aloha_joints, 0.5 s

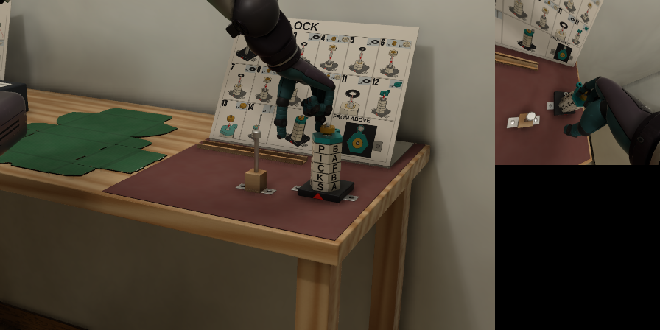R joints 67 44 -28 89 74 37 -86, 169 -580 129, 0 0 -100, 58 -81 0, 48, tips 15 1 124, 18 84 127, 6 44 74, -10 40 66, -22 39 60. Torso joints 745. Base. Camera -1031 -537 465, 95 4 -32, 5 -100 1
[1.170, 0.776, -0.495, 1.557, 1.291, 0.652, -1.495, 0.50, 0.015, 0.001, 0.124, 0.018, 0.084, 0.127, 0.006, 0.044, 0.074, -0.010, 0.040, 0.066, -0.022, 0.039, 0.060, 0.745, 0.000, 0.000, 0.000]

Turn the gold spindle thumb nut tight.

[1.208, 0.812, -0.502, 1.489, 1.274, 0.686, -1.476, 0.57, 0.015, 0.001, 0.124, 0.014, 0.098, 0.124, 0.006, 0.044, 0.074, -0.010, 0.040, 0.065, -0.021, 0.039, 0.060, 0.745, 0.000, 0.000, 0.000]
